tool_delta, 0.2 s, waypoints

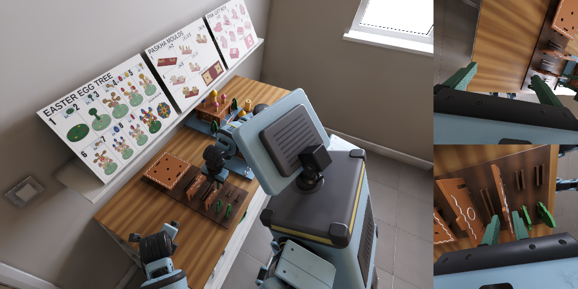R -20 897 572, 0 100 -1, 86 0 -51, 26. L -184 819 293, -6 91 40, 44 -34 83, 110. Base. Camera 1858, -1 74 68, 100 1 0

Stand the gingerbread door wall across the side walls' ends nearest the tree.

R501499520 L500500500 B500500500
